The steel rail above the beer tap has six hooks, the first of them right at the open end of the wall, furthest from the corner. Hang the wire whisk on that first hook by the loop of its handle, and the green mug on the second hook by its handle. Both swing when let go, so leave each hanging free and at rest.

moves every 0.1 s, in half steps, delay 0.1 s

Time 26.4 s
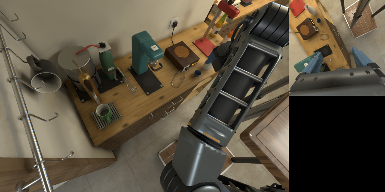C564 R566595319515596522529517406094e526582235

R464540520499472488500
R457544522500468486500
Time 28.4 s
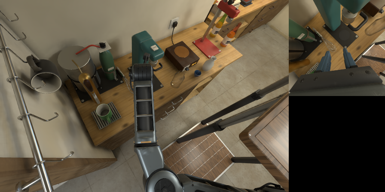C564 R501652349500587549600499501040e517615232

R458566558517468510500
R460566558517468510500
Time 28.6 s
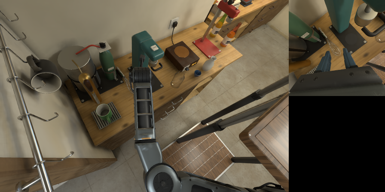C564 R495660355491584553599502513040e518619235

R460564558517466510500
R458566558517466510500
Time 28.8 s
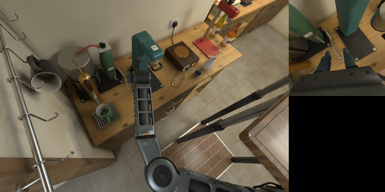C564 R490668361482581556597504525040e518623239

R458566556515468512500
R460564556515468512500
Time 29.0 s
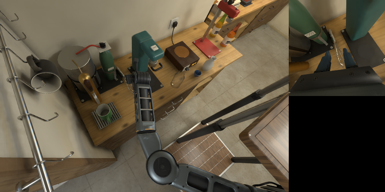C564 R484677368470576558592507540040e521630247

R462562554515472510500
R464556550511478507500
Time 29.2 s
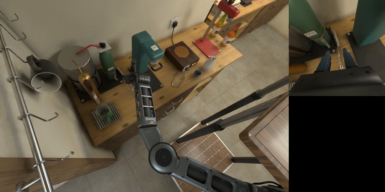C564 R480683373463573558588507548040e523632250

R469546543508486505500
R478534534506492505500
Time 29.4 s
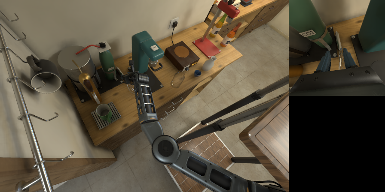C564 R476690378457570557584507554040e527637257

R485522523
R494510515502498502500
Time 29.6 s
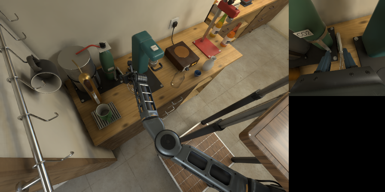C564 R473694381455569557583507556040e530639262

hold
hold
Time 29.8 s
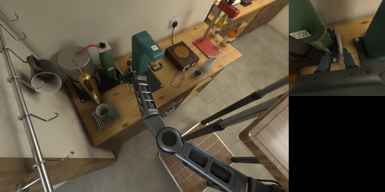C564 R473695382455568557582507556040e532640265

R504496500500500500500
hold
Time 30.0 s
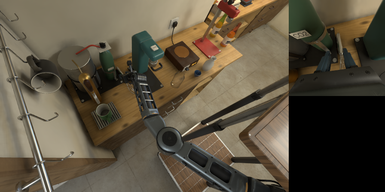C564 R473695382454568557582507556040e532641266

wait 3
R504494498
R504492498
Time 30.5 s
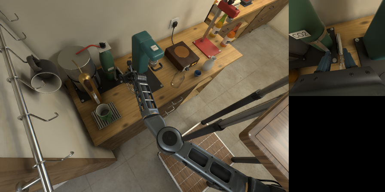C564 R473695382455568557582507556040e532641266

R504492498
hold
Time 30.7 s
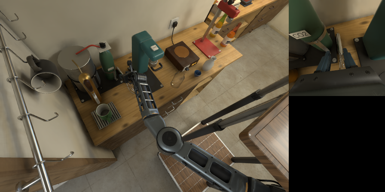C564 R473694382455568557582507556040e532640265

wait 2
R502498500
R502502504
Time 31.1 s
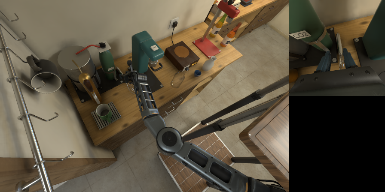C564 R473694382455568557582507556040e532640265

R501504506
R504504504
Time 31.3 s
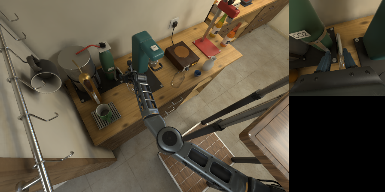C564 R473695382455568557582507556040e533641266

R502506504
R502506504500502502500
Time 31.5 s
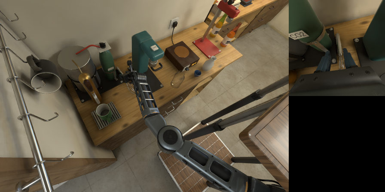C564 R473696383455568557582507556040e533641267

R504506504
R502504504
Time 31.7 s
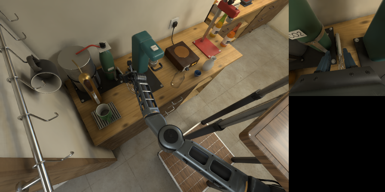C564 R473697384455568558583508556040e534642268

R503504506
R502504504
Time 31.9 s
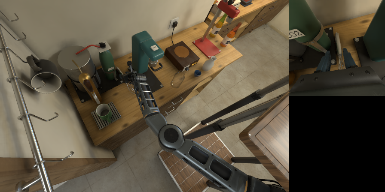C564 R473698384455568558583508556040e535642269

R502504504
R502504504498500502500
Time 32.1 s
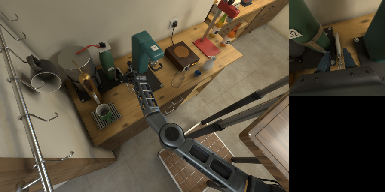C564 R472699385455568558583508556040e536643271

R502504504
R502506504500500500500
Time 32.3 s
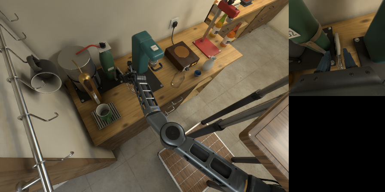C564 R472700385454568557583509556040e537643272

R502504504
R503504506
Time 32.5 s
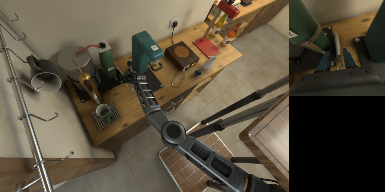C564 R472701386454568557583509556040e538643273

R501504506
R500506502
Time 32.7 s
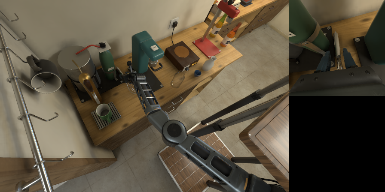C564 R472702387455568557583509556040e539644274

R500506502
R502506504
